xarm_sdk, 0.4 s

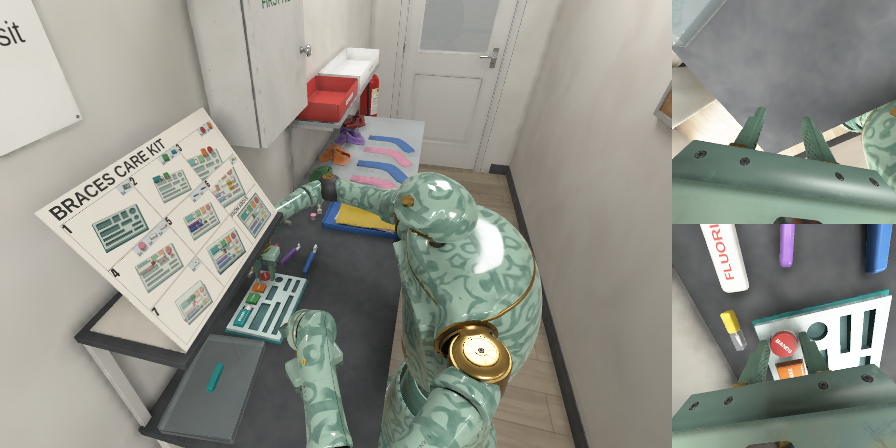R 570 -285 29, -1 0 -100, -95 32 1, 42. L 409 170 124, -2 -2 -100, -88 -47 2, 50. Base. Camera 400 583 887, -6 -80 -60, -100 7 0
right.set_servo_cartesian([570.0, -285.4, 28.6, 179.5, 0.0, -108.5])
right.set_gripper_position(323)
left.set_servo_cartesian([408.9, 169.6, 123.7, 178.7, -0.4, -62.0])
left.set_gripper_position(387)
base.move(0.0, 0.0, 0.0)

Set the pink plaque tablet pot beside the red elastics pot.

right.set_servo_cartesian([569.4, -286.1, 36.5, 179.5, 0.0, -108.5])
left.set_servo_cartesian([408.9, 169.5, 123.7, 178.7, -0.4, -62.0])
base.move(0.0, 0.1, 0.0)
